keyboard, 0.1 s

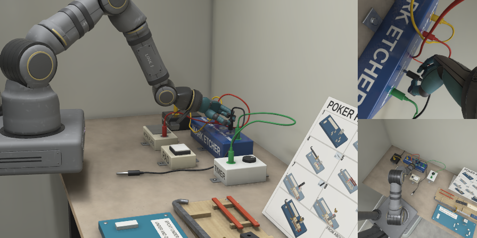R 158 466 1612, 81 43 -40, 44 -1 90, 12, tips 14 22 90, 14 57 91, 6 37 62. Base. Camera 558, 0 27 96, 100 -1 0

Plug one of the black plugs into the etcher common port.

> r3
